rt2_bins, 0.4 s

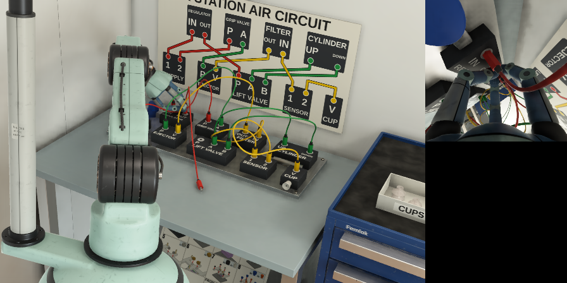R 663 128 63, 23 -66 -71, 36 -62 69, 1, tips 0 -3 140, 10 4 144, -11 3 144. Base. Camera -994 -445 934, 84 24 -49, 30 -95 6

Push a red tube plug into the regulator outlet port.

0 128 129 124 128 128 128 229 128 128 128 127 128 128 129 127 128 128 128 128
